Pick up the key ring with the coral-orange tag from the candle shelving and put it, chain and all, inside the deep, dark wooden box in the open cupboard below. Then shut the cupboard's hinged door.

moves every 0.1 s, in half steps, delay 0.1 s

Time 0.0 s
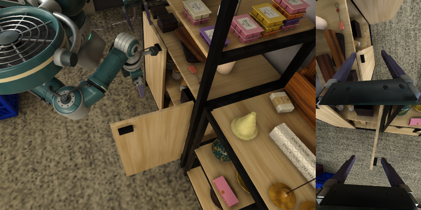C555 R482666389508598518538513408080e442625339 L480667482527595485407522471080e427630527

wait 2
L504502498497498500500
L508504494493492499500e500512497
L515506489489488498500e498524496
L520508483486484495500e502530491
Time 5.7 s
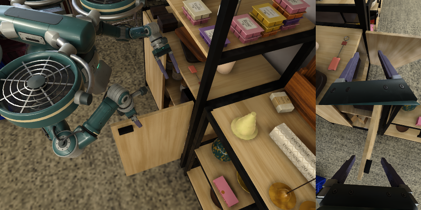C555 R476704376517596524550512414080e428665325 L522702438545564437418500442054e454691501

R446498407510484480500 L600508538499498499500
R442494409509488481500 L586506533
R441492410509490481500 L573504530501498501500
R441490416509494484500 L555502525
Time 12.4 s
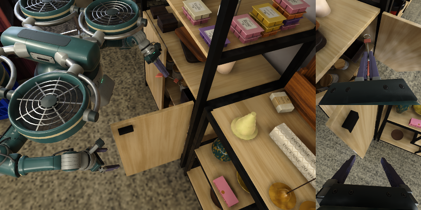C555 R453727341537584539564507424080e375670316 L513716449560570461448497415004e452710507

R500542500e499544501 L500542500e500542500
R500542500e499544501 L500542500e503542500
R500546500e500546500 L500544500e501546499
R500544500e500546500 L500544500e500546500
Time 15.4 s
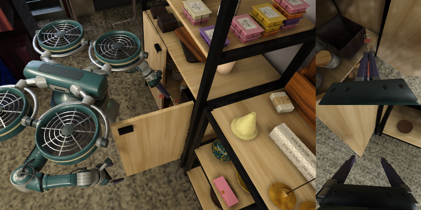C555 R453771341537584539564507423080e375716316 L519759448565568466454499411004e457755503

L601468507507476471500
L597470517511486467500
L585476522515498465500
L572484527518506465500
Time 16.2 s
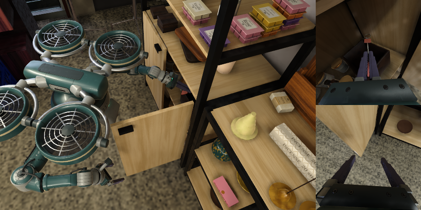C555 R453770341537584539564507423080e375716316 L551751454589540479467528410004e462754499

L541538529516508490500
L537550525507498504500
L531554519497488516500
L523554513490482526500
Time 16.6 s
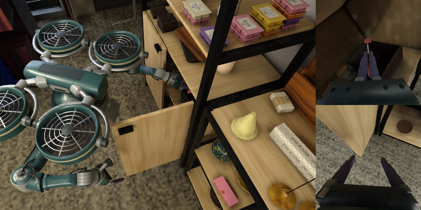C555 R453771341537584539564507423080e375716316 L559758459591536479464540416004e461754500

L519550509489480530500
L515548508489480533500
L512546508489480533500
L509546508492480533500
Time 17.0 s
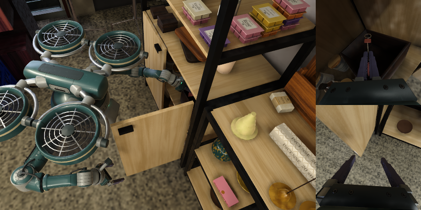C555 R453770341537584539564507423080e375716316 L563768461584552487469528409004e465753493

L505546507495480533500
L502546507495480533500
L498546509496482534500e530462463
L494546510499484534500e529454467
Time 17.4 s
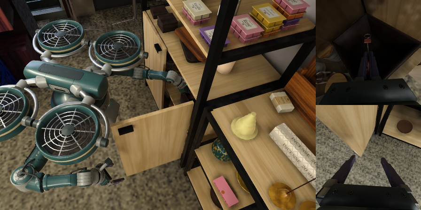C555 R453771341537584539564507423080e375716316 L565777463572569495477517404004e471749485

L489542512501484533500e526454464
L489536509500488527500e521462465
L491526508500490518500e517472472
L495514506501494511500
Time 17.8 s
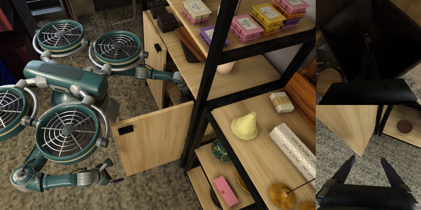C555 R453771341537584539564507423080e375716316 L563786465555583501484512402004e476741478

hold
hold
hold
L500500500500500500512
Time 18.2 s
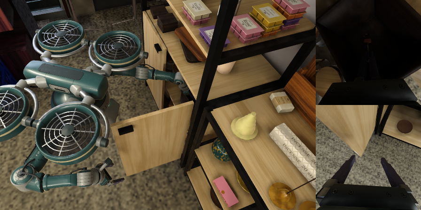C555 R453771341537584539564507423080e375716316 L562787465551586502486511402004e478738476

hold
hold
hold
hold
hold
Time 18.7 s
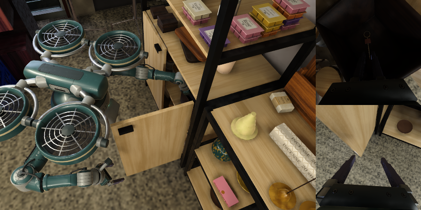C555 R453771341537584539564507424080e375716316 L562787465551586502486511402016e478738476

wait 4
L502490494497502492500
L505478491492504482500
L503464487488506471500
L502454483488510465500
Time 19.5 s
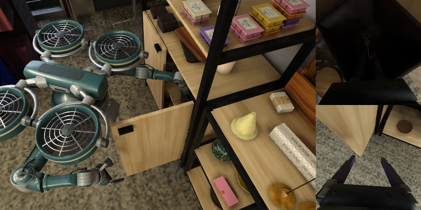C555 R453770341537584539564507424080e375716316 L563785464556583500485510402016e476741479

L493448478486512464500
L484446473486514464500
L468442464486516464500
L453440453489520467500
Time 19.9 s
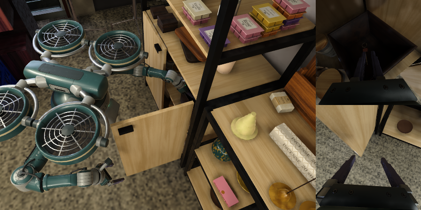C555 R453771341537584539564507424080e375716316 L562776461573567489480506402016e469748491

L430444441491524476500
L415454433495526488500
L406462425497528500500
L403468422499530507500
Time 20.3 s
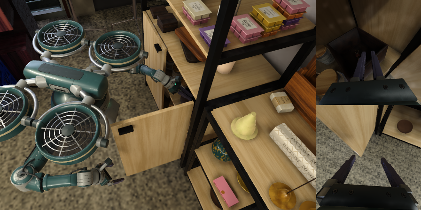C555 R453771341537584539564507424080e375716316 L549765450581553474467505406016e462751501

L402472421502532513500
L403476422502532515500
L409480422504530514500
L419482428504528511500
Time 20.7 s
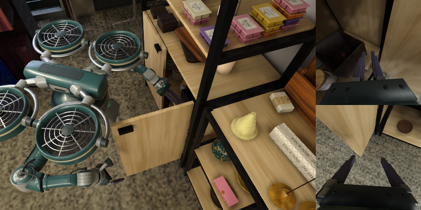C555 R453771341537584539564507424080e375716316 L530759435571558459448502414016e462750502

L437486444503524508500
L458492463503516508500
L478496480
L493498493500504503500
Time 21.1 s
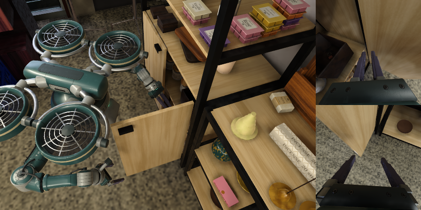C555 R453771341537584539564507423080e375716316 L517757424560563450436500423016e466749498

hold
hold
hold
R500498500 L500498500
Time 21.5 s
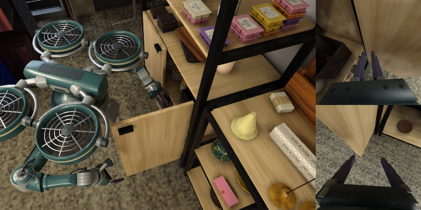C555 R453771341537584539564507423080e375716316 L516756423558564449435500424016e466748498

R500490500e500490500 L500490500e500490500
R500480500e500478500 L500478500e500480500
R500468500e500466500 L501466499e500466500
R500458500e500460500 L501458499e500458500
